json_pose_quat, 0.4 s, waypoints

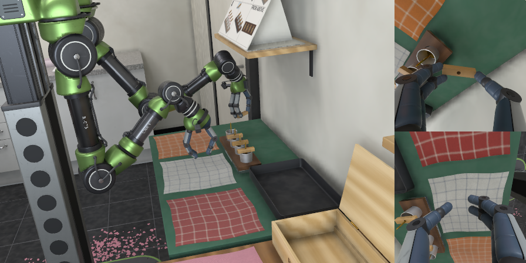R 424 -147 117, 3 0 -100, -100 4 -3, 29, tips 0 -24 146, 12 22 147, -12 22 147. L 658 172 122, 6 -8 -99, 77 64 -1, 54, tips 0 35 145, 12 -40 147, -12 -31 146. Base. Camera 260 -1405 695, 12 92 -37, 98 -16 -10
{"right": {"position": [0.424, -0.147, 0.117], "rotation": [0.014, -0.695, 0.719, -0.011], "gripper": 0.029, "thumb": [0.000, -0.024, 0.146], "index": [0.012, 0.022, 0.147], "middle": [-0.012, 0.022, 0.147]}, "left": {"position": [0.658, 0.172, 0.122], "rotation": [0.044, 0.425, 0.904, -0.025], "gripper": 0.054, "thumb": [0.000, 0.035, 0.145], "index": [0.012, -0.040, 0.147], "middle": [-0.012, -0.031, 0.146]}, "base": [0.000, 0.000, 0.000]}

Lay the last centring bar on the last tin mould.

{"right": {"index": [0.012, 0.022, 0.146]}, "left": {"position": [0.607, 0.108, 0.133], "rotation": [0.029, 0.656, 0.753, -0.044], "gripper": 0.039, "thumb": [0.000, 0.031, 0.144], "index": [0.012, -0.033, 0.146], "middle": [-0.012, -0.032, 0.146]}}
